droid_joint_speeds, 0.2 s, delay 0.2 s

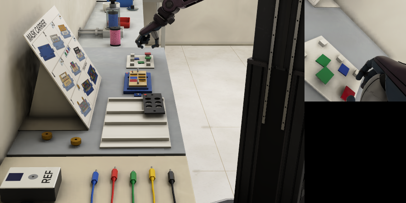R joints -62 22 53 85 82 -30 -28, 10 -565 43, 0 0 -100, 73 -69 0, 20, tips 14 17 91, 14 62 92, 5 36 62, -9 34 55, -18 33 50. Torso joints 833. Base. Camera 1250 627 522, -67 -63 -38, -69 73 1

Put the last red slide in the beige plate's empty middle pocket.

[0.00, 0.00, 0.00, -0.01, 0.01, 0.00, -0.02, 0.75, 0.000, 0.000, 0.000, 0.000, 0.000, 0.000, 0.000, 0.000, 0.000, 0.000, 0.000, 0.000, 0.000, 0.000, 0.000, 0.000, 0.000, 0.000, 0.00]
